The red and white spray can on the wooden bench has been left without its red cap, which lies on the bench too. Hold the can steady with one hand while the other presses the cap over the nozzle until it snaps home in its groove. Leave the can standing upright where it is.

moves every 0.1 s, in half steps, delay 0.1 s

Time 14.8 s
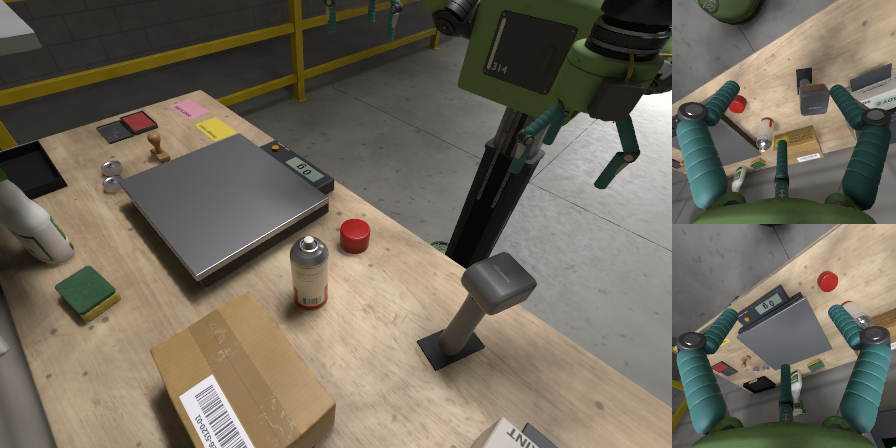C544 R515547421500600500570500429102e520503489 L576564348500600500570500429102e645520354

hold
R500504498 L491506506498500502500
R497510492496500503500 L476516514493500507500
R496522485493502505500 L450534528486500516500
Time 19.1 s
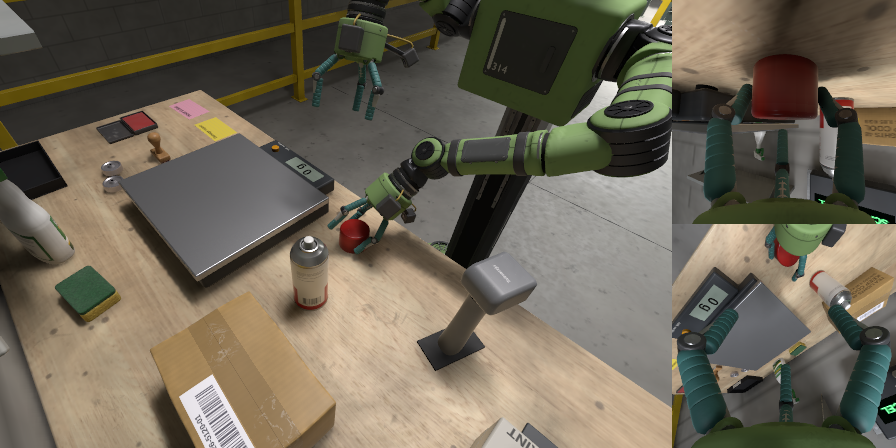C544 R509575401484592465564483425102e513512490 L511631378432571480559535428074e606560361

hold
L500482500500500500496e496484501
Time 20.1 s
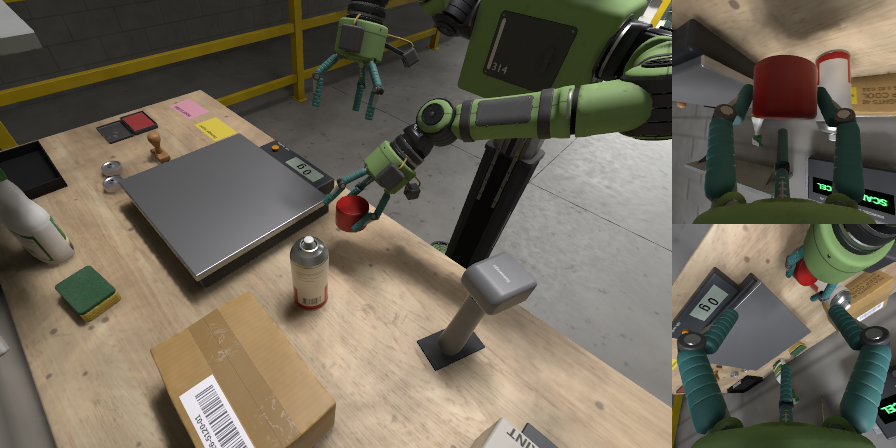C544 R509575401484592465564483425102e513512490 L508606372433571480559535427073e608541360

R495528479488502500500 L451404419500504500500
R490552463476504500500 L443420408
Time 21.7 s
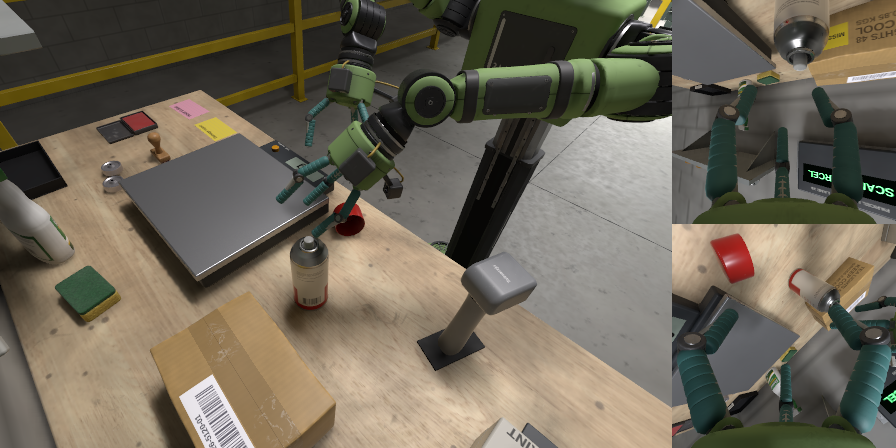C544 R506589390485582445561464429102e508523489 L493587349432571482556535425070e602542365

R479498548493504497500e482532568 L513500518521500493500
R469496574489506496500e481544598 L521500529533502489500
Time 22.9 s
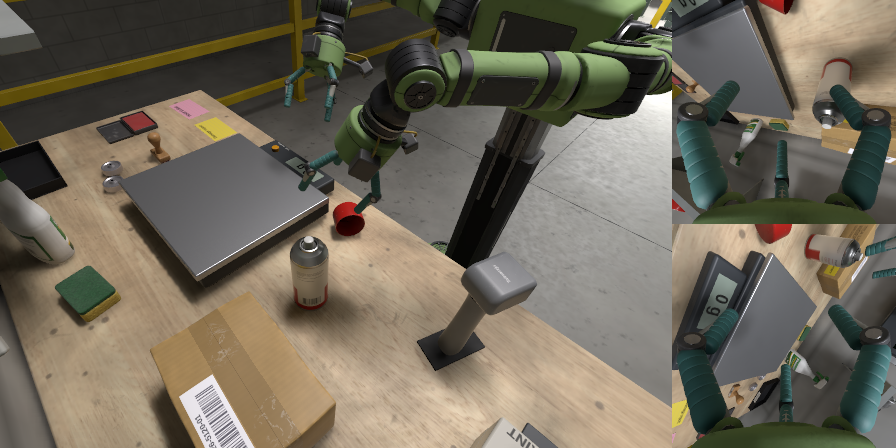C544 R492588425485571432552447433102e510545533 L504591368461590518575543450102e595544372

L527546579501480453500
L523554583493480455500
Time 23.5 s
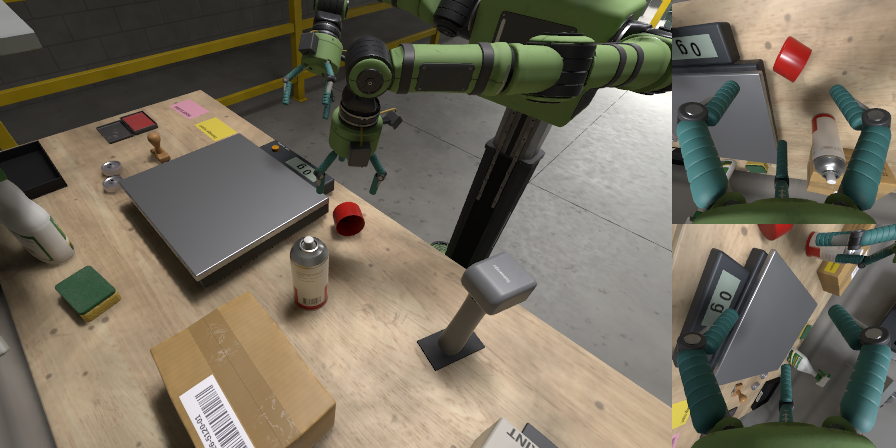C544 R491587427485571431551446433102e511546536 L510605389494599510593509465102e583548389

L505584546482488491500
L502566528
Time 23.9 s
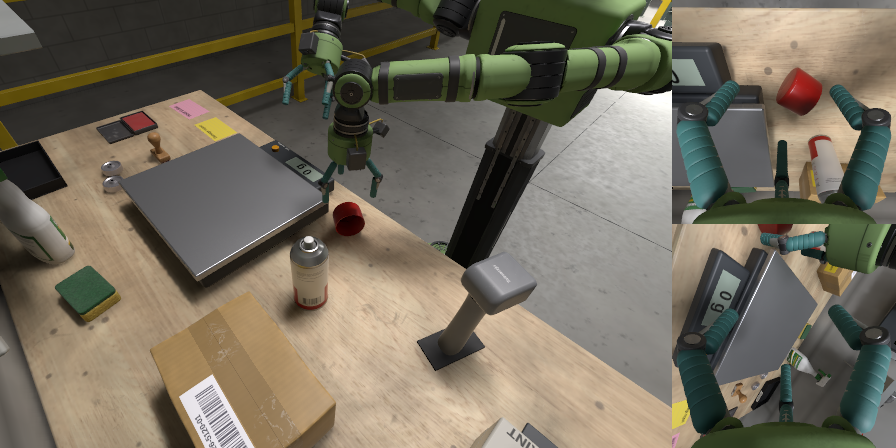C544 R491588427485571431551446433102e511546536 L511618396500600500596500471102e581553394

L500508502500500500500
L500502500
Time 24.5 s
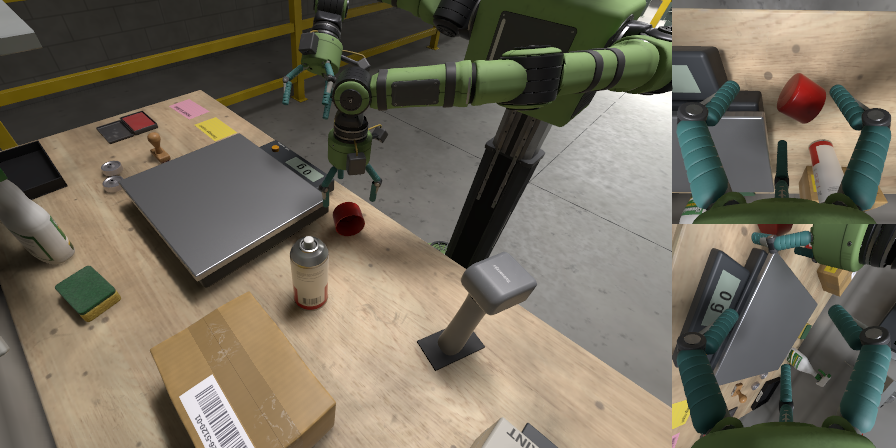C544 R491588427485571431551446433102e511546536 L511620397500600500596500471102e580554394

L500540498
L502554500
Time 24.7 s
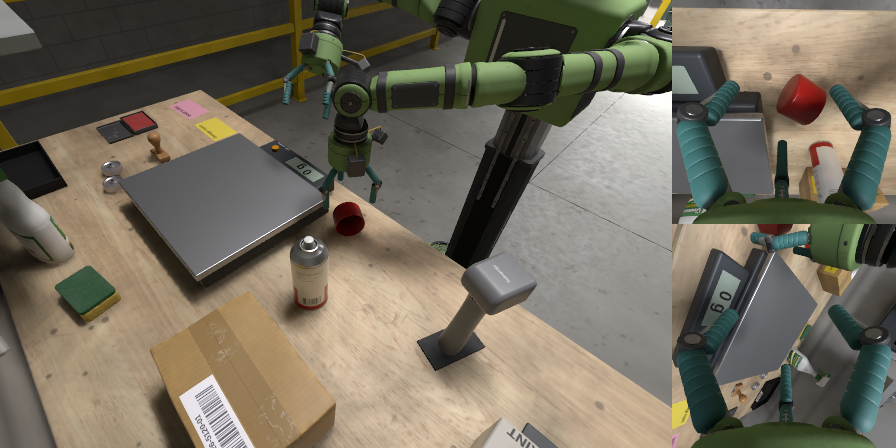C544 R491587427485571431551446433102e511546536 L511622396500600500596500471102e580555394

L502562498
L502560498
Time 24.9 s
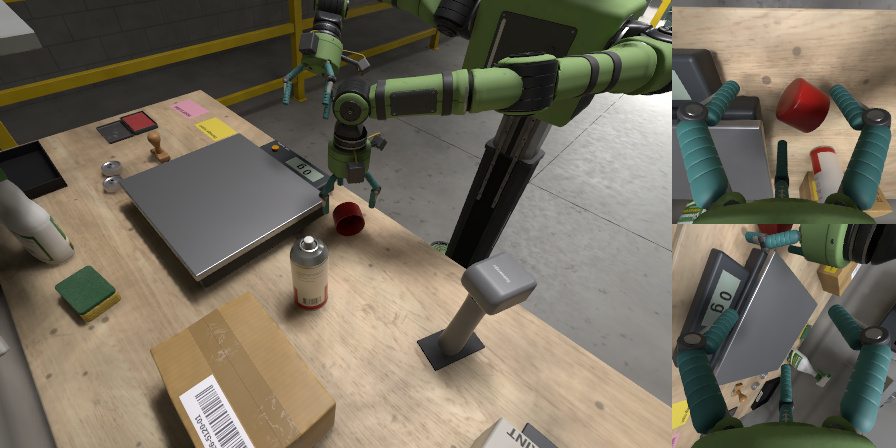C544 R491588427485571431551446433102e511546536 L511626396500600500596500471102e580556394

L502548498
L500534500
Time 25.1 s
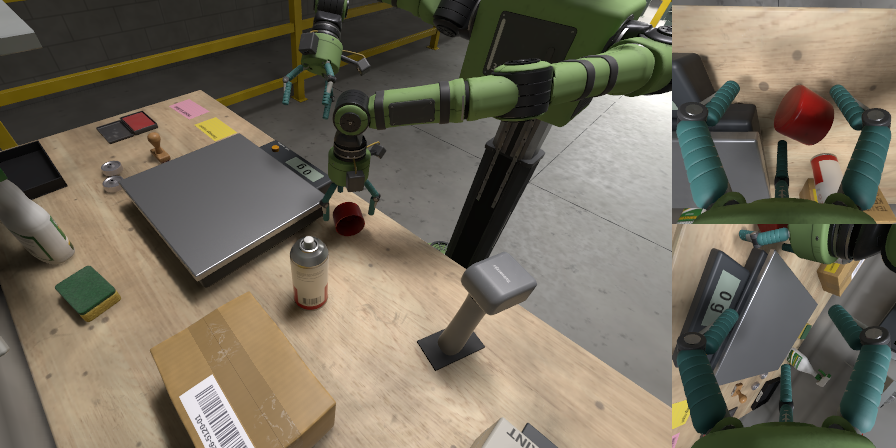C544 R491588427485571431551446433102e511546536 L511632396500600500596500471102e580561396

L500518500
hold
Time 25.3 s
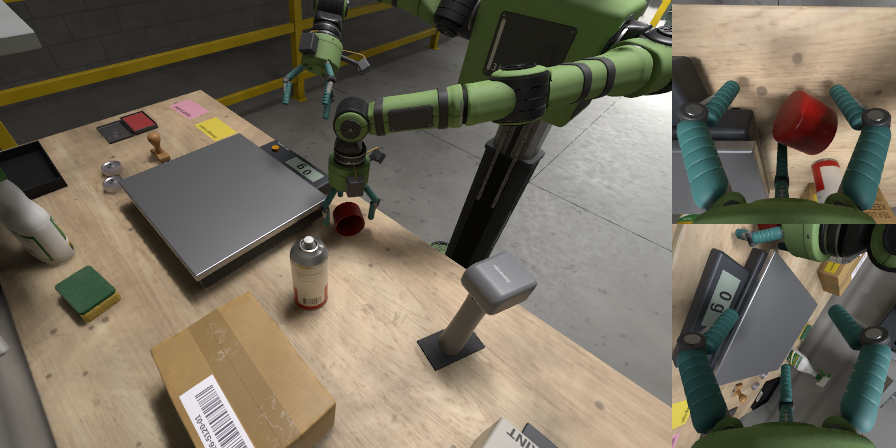C544 R491588427485571431551446433102e511546536 L511634396500600500596500471102e580562396

hold
L500500500500500500469
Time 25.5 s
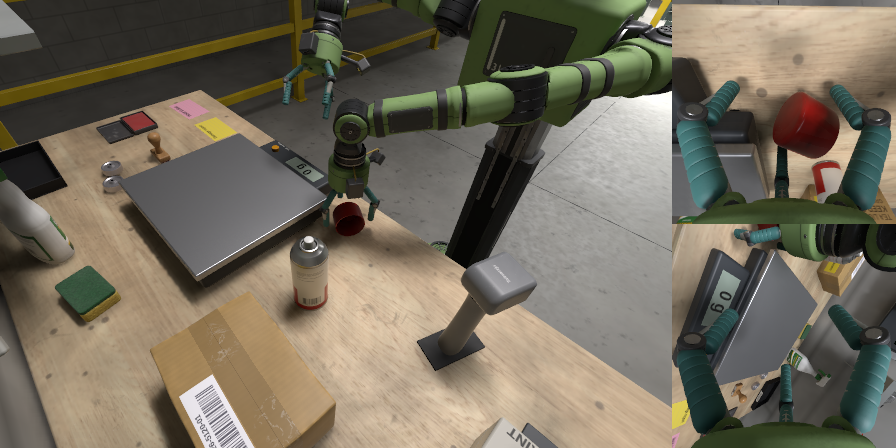C544 R491587427485571431551446433102e511546536 L511634396500600500596500471102e580562396

hold
L500500500
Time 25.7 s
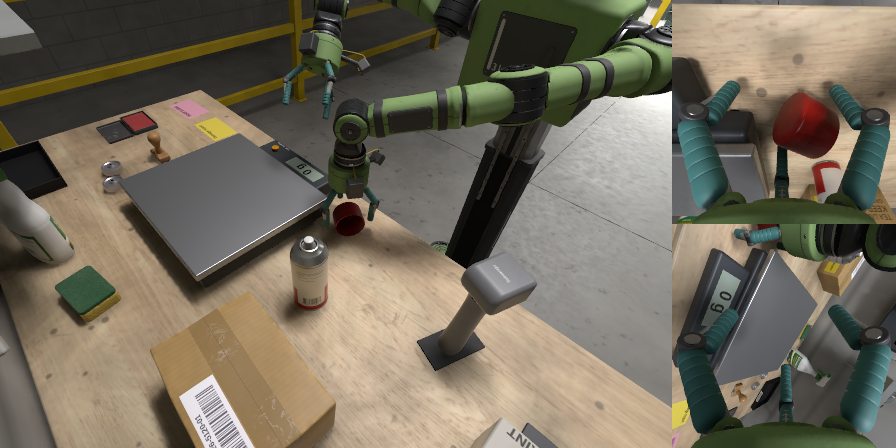C544 R491587427485571431551446433102e511546536 L511634396500600500596500471087e580562396

hold
hold
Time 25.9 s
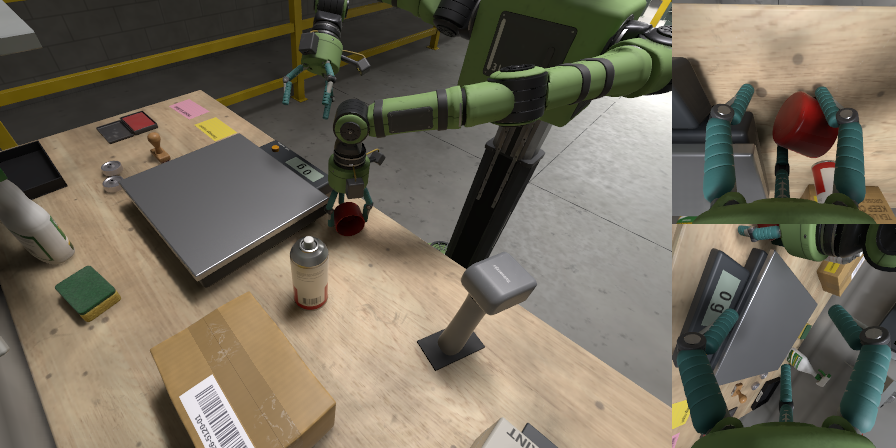C544 R491587427485571431551446433102e511546536 L511634396500600500596500471074e580562396

hold
hold
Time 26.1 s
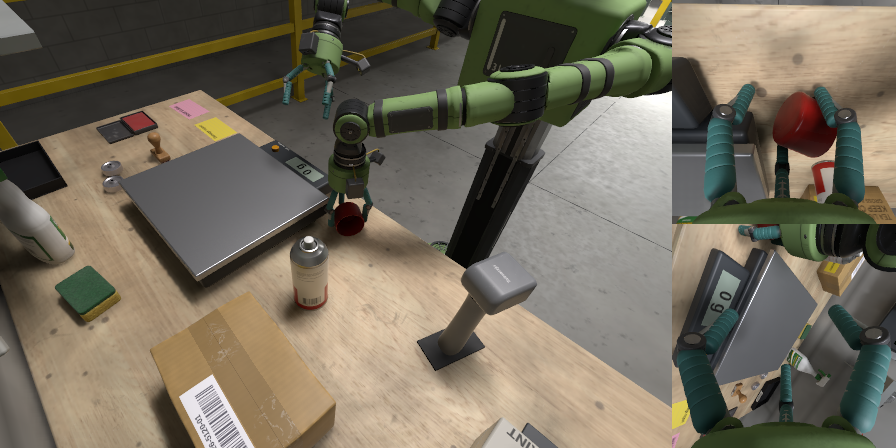C544 R491587427485571431551446433102e511546536 L511634396500600500596500471073e580562396

L500500500500500500497
L500500500500500500497
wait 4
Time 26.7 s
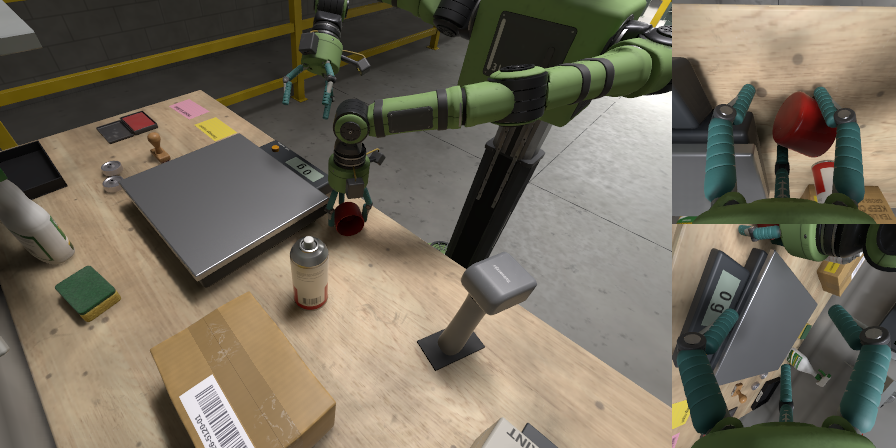C544 R491588427485571431551446433102e511546536 L511634396500600500596500471073e580562396

L500484498502496502500
L499468496506492501500
L499452492513482504500
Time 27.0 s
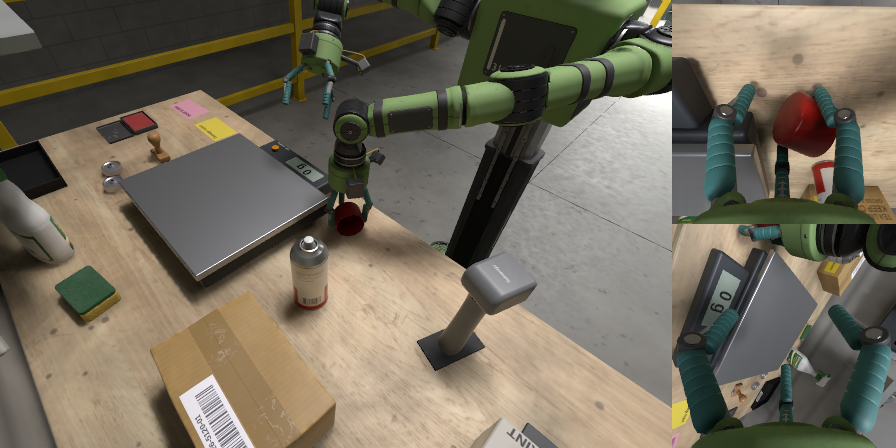C544 R491588427485571431551446433102e511546536 L511633396500600500596500471073e580561395

L500448488521474507500
L501452484528466510500
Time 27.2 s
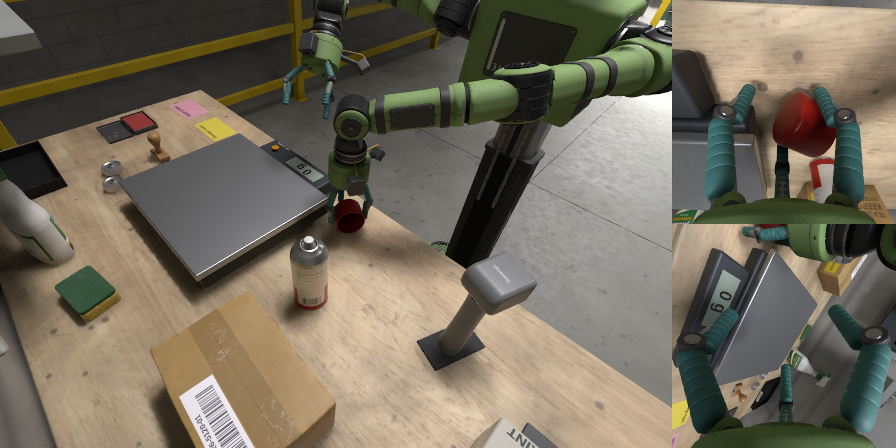C544 R491588427485571431551446433102e511546536 L511629396499600504597502476073e581559392

L499458482530464511500
L499466480530462513500
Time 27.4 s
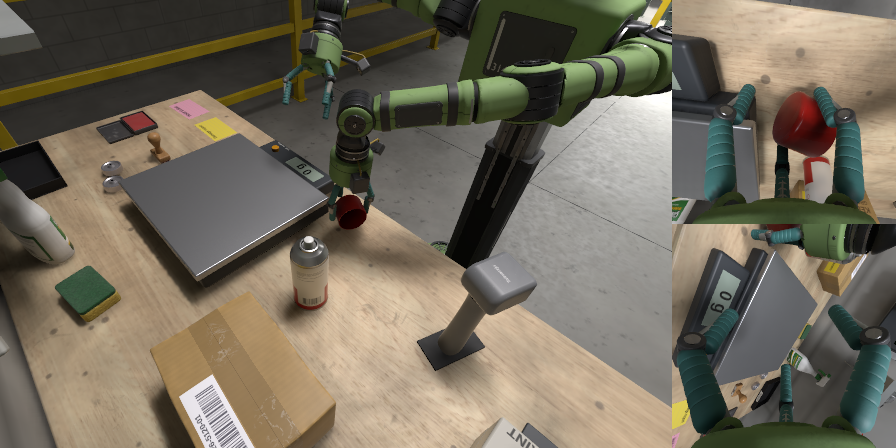C544 R491587427485571431551446433102e511546536 L511625394495599511599506485073e584557387

L499472480529462514500
L499478482529462516500e546490430
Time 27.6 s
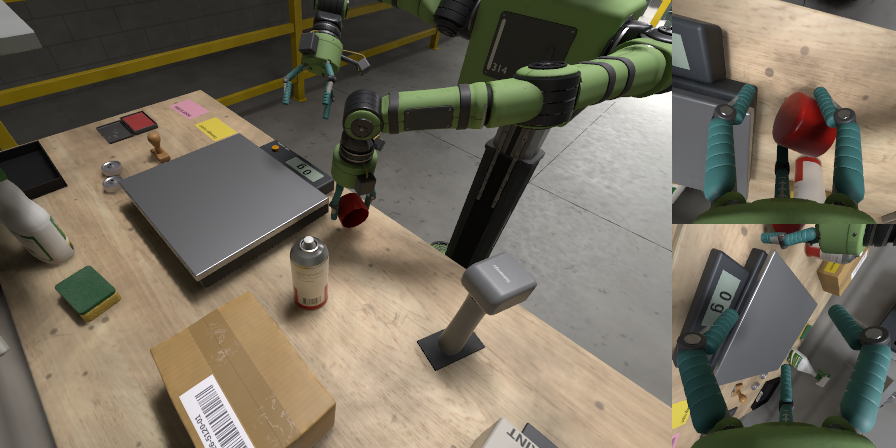C544 R491588427485571431551446433102e511546536 L511623393490598518599511496073e587556381

L499482482527462516500
L499486480527462518500
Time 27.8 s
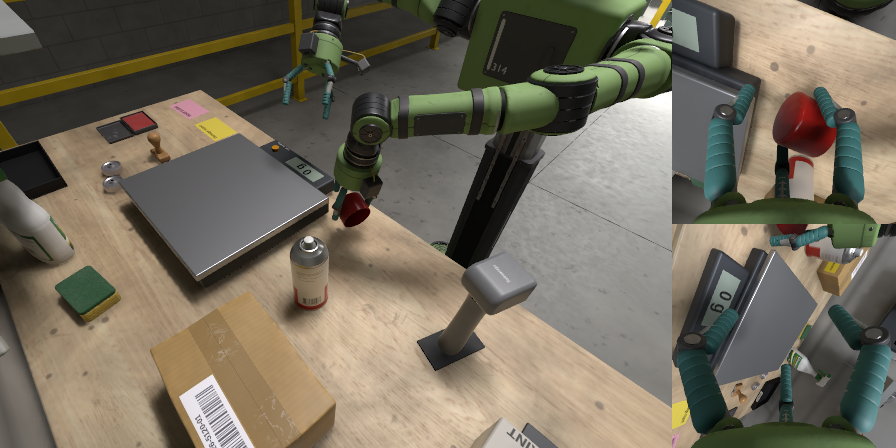C544 R491588427485571431551446433102e511546536 L511621391484596524599515507073e590555376

L497488478525462520500
L497490478524462523500
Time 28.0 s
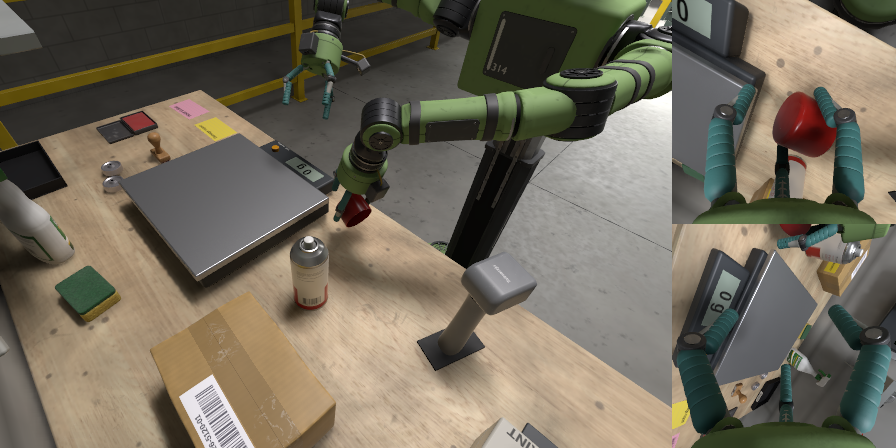C544 R491588427485571431551446433102e511546536 L511620390479594527597517516073e592555374

L497492478522462523500
L499494478522462525500
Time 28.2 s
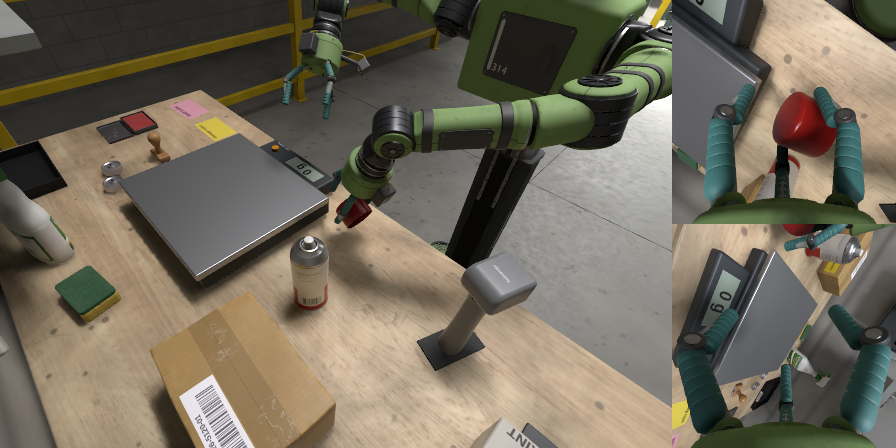C544 R491588427485571431551446433102e511546536 L511619388470591531594522527073e596556369

L499496478520462525500
L497498478521462527500
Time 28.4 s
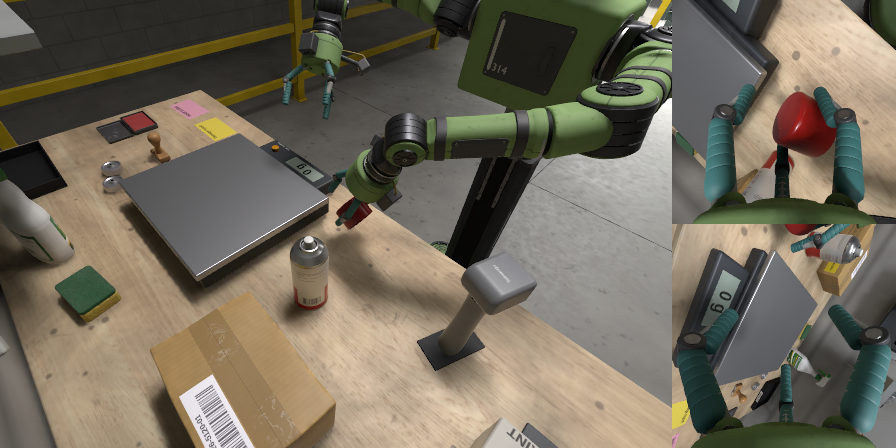C544 R491588427485571431551446433102e511546536 L510619387462587532589525538073e601556365

L497498478519462527500
L496502476517462528500
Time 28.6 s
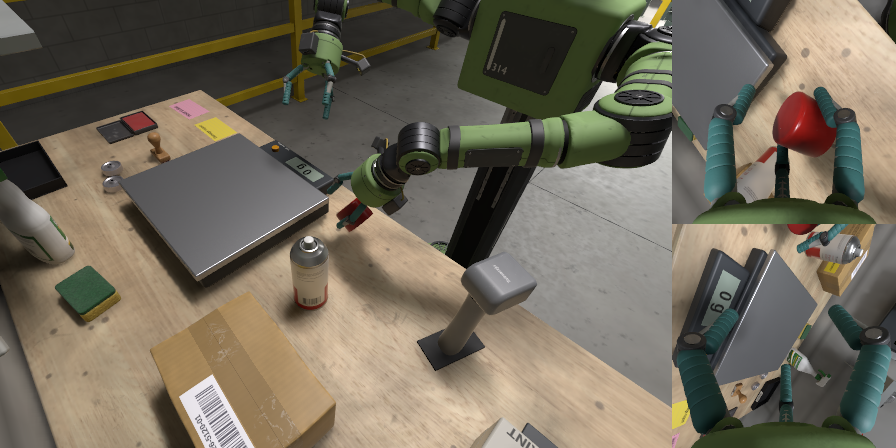C544 R491587427485571431551446433102e511546536 L510619385450581532581530550073e608558359

L496502476515462528500
L498506476513462528500
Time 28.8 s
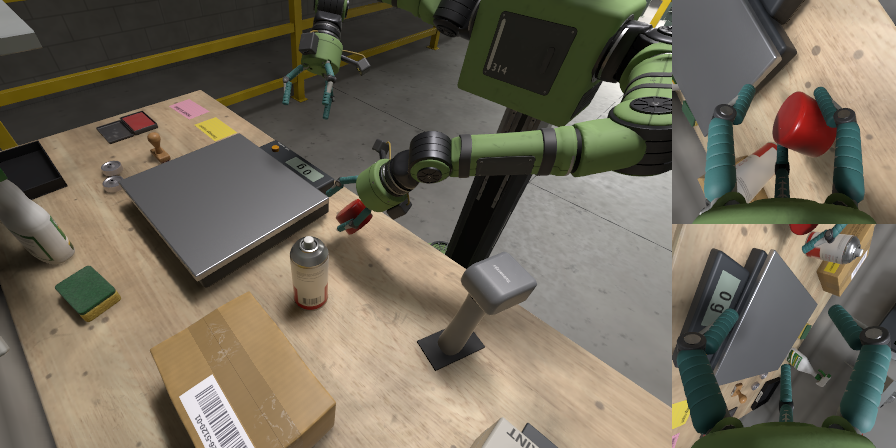C544 R491587427485571431551446433102e511546536 L510619383443576530575533558073e610558358

L498506476511462529500
L499510480510468527500
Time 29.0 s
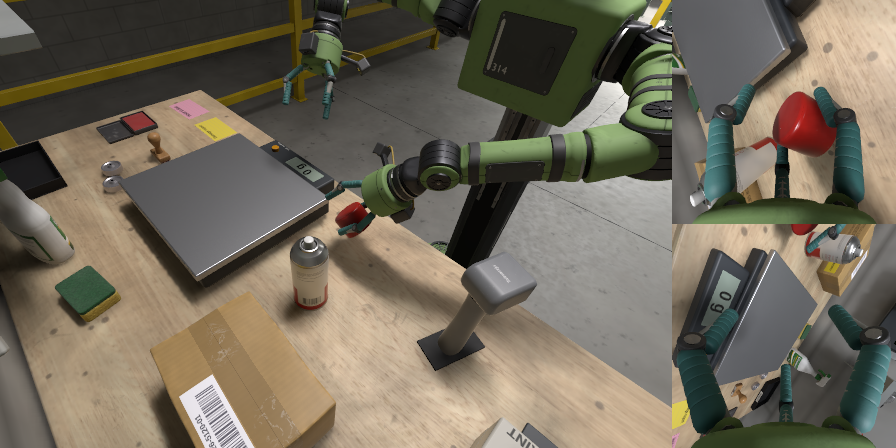C544 R491587427485571431551446433102e511546536 L510619381433570525563537568073e614557355

L500510488510474523500
L501512492509478521500
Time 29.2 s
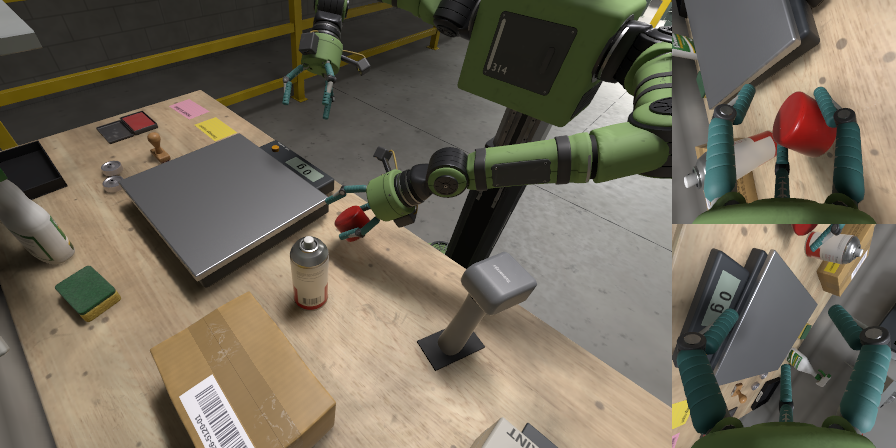C544 R491587427485571431551446433102e511546536 L509620379426564520554540574073e615555355

L500518490507478519500
L497524482503474522500
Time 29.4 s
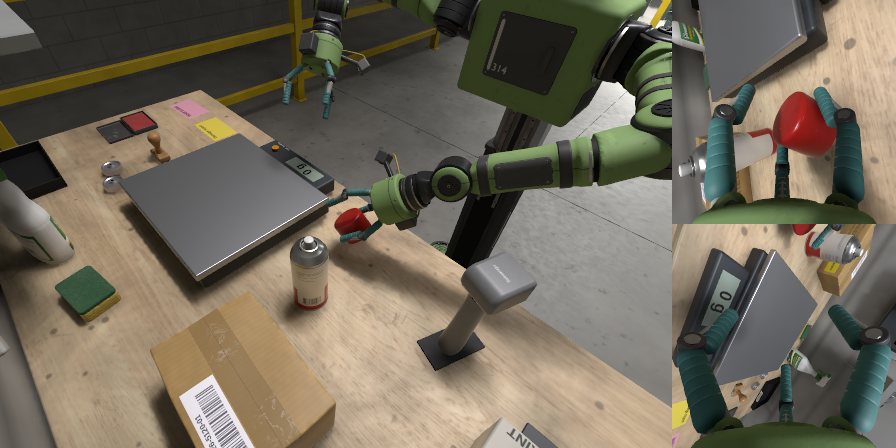C544 R491588427485571431551446433102e511546536 L510621379423561518549540577073e616557354

L498530476501474520500
L499532480501480516500
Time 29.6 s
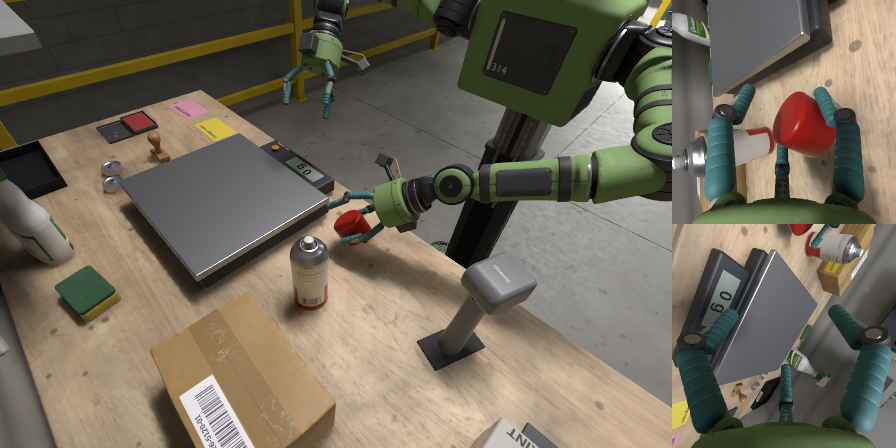C544 R491588427485571431551446433102e511546536 L509622378419556515543541581073e620566353

L504530485
L509522493501494506500
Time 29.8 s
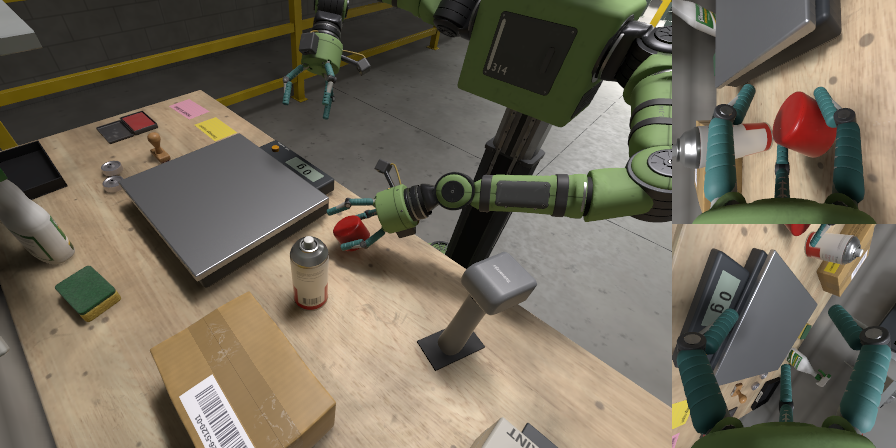C544 R491587427485571431551446433102e511546536 L509625376415551508534543584073e624578355

L514518496
L518516497
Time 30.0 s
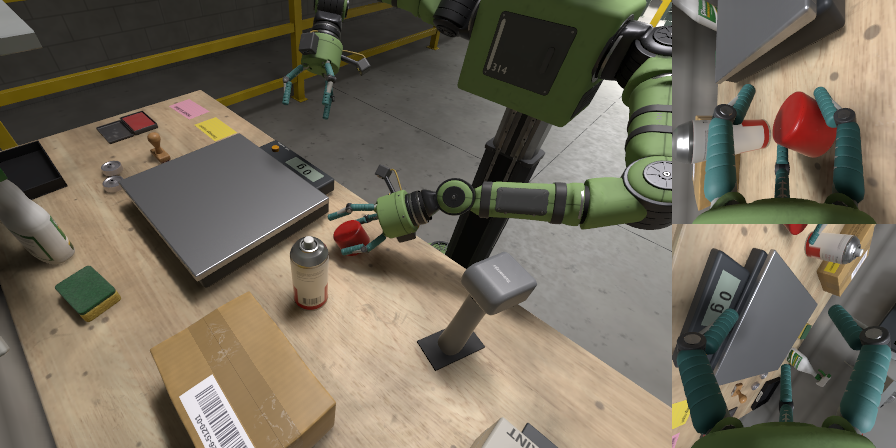C544 R491587427485571431551446433102e511546536 L510627375414550507532543584073e625581355

L520518497
L518520499
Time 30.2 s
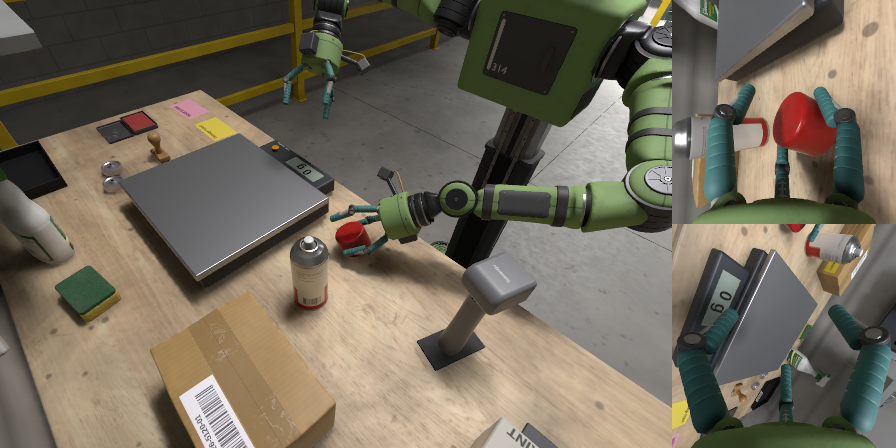C544 R491587427485571431551446433102e511546536 L511628375413550507532543584073e627582355

L512518500
hold
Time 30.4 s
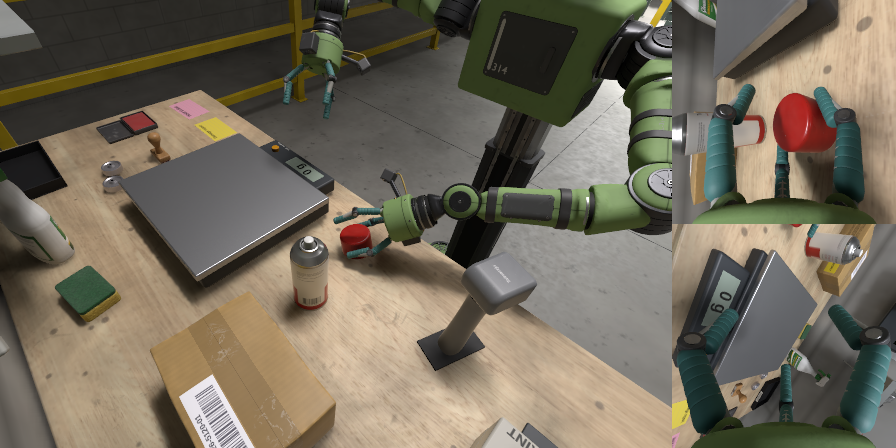C544 R491587427485571431551446433102e511546536 L513629375413549507532543585073e628583355

hold
hold
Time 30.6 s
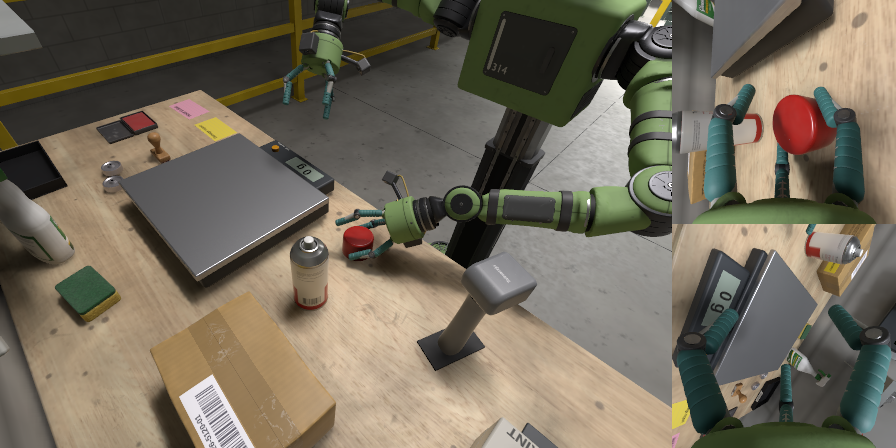C544 R491587427485571431551446433102e511546536 L513630375413549507532543585073e628583355

R504508485500498500500 L502488500
R509518466498496498500 L502466498e498468488
R516534435495494495500 L497430494
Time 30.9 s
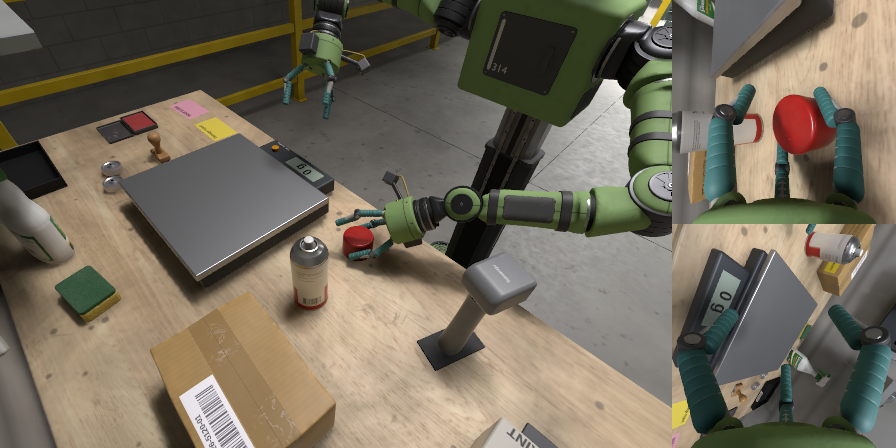C544 R491588426485571431552446434102e511546534 L514629375414550507532543585073e629582354

R520546410491494493500 L492398489
R525556391489492492500 L487378484500498500500
